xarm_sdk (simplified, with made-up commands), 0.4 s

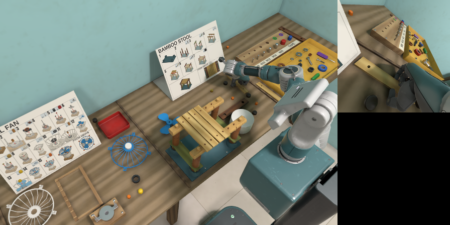R 584 -478 -3, 0 0 -100, -13 -99 0, 14, tips 17 26 106, 17 67 107, 6 43 70, -10 40 63, -20 38 55. Base. Camera -37 526 1181, 48 -38 -80, -62 -79 0
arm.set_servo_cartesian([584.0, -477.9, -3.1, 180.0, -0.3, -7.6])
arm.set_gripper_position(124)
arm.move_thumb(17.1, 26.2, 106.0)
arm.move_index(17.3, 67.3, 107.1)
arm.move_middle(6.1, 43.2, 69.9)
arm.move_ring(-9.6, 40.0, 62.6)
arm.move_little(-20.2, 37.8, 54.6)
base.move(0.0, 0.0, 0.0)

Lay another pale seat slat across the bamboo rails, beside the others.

arm.set_servo_cartesian([584.5, -478.5, 18.7, 180.0, -0.3, -7.6])
arm.set_gripper_position(0)
arm.move_thumb(17.0, 28.8, 104.6)
arm.move_index(17.9, 63.0, 105.2)
arm.move_middle(6.0, 43.2, 69.8)
arm.move_ring(-9.8, 40.1, 62.7)
arm.move_little(-19.6, 37.7, 54.3)
